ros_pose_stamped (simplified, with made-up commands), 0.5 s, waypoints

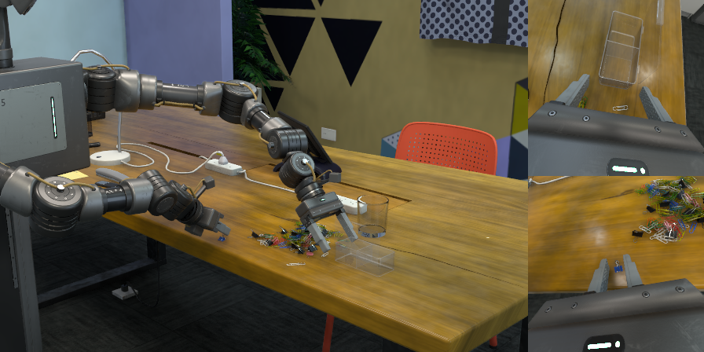R 401 363 33, -3 81 -59, 100 3 0, 27. L 696 468 38, 69 -9 -72, -13 -99 0, 90. Camera 1631 -935 706, -61 74 -29, 77 64 -1
right_pose: {position: {x: 0.4005, y: 0.3631, z: 0.0326}, orientation: {x: -0.619, y: -0.642, z: -0.315, w: 0.325}}
right_gripper: {position: 0.0267}
left_pose: {position: {x: 0.6962, y: 0.4683, z: 0.0379}, orientation: {x: 0.926, y: -0.062, z: 0.372, w: 0.025}}
left_gripper: {position: 0.0899}

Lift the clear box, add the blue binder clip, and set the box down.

right_pose: {position: {x: 0.4005, y: 0.3628, z: 0.0163}, orientation: {x: -0.621, y: -0.640, z: -0.315, w: 0.324}}
left_pose: {position: {x: 0.7133, y: 0.4661, z: 0.0194}, orientation: {x: 0.924, y: -0.063, z: 0.376, w: 0.024}}
